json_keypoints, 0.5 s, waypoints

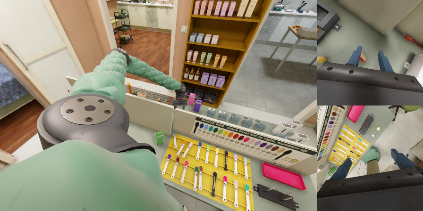R 610 -241 1317, 0 1 -100, -16 -99 -1, 110. L 632 483 888, -36 -48 -80, -80 60 0, 46. Base. Head 53 46. Camera 112 65 1674, 41 55 -72, 80 -60 -1
{"right": {"points": [609.8, -241.8, 1437.1, 619.8, -176.6, 1317.7, 599.3, -304.9, 1316.6]}, "left": {"points": [675.8, 540.5, 984.3, 606.1, 502.2, 888.6, 658.8, 463.1, 888.4]}, "base": [0.0, 0.0, 0.000], "head": [0.924, 0.803]}

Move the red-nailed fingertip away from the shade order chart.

{"right": {"points": [619.0, -281.2, 1422.3, 630.8, -216.8, 1302.6, 608.1, -344.8, 1302.1]}, "left": {"points": [639.8, 567.6, 965.6, 609.2, 482.9, 879.8, 674.8, 484.8, 879.6]}, "base": [0.0, -0.1, 0.000], "head": [0.923, 0.802]}
